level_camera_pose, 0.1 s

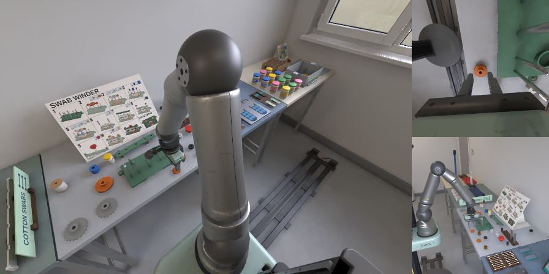R -137 628 410, 0 100 0, -64 0 77, 33. Base. Camera 675, 0 73 68, 100 0 0
R466657353500600500436500577033 B500500500

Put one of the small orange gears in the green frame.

R465661353500600500436500577033
